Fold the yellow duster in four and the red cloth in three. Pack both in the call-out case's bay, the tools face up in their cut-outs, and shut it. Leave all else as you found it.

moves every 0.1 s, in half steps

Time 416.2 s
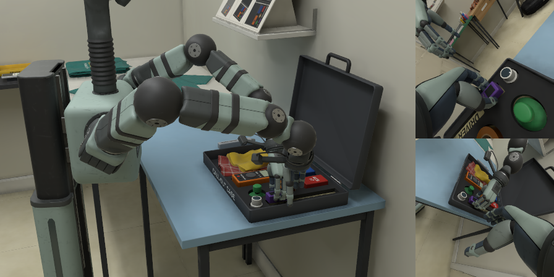C521 R546633508500600500520500598075t513495604i517583605m503583606r489584602e475565470 L542654545495600500479499598022t513481605i518446605m504446605r490448603e493569606

hold
L496502502t498482495i500509498m499503500r501505498
L496506502e508508507
L499508502e508510510
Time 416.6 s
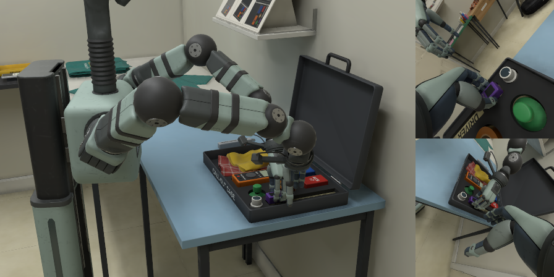C521 R546633508500600500520500598075t513495604i517583605m503583606r489584602e475565470 L542655545495600500479499598022t513480604i518446606m503446606r490447603e494570607

L499508502e508512507
L498508503e505510503
Le503508502
hold
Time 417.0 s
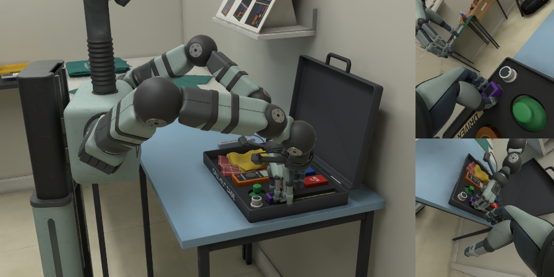C521 R546633508500600500520500598075t513495604i517583605m503583606r489584602e475565470 L542655545495600500479499598022t513480604i518445606m503446606r490447603e494570608

hold
L498504503
Li499510497m501504498
L497500501
hold
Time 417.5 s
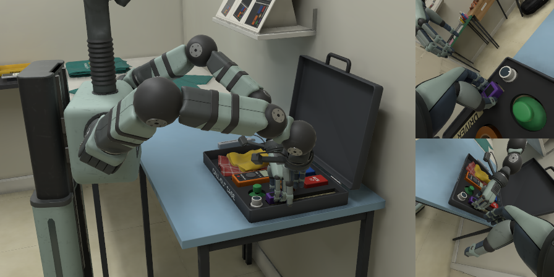C521 R546633508500600500520500598075t513495604i517583605m503583606r489584602e475565470 L542655545495600500479499598022t512480604i517445606m503446606r490447603e494570608

R499498502 L498500499
hold
L498502499
L500504500
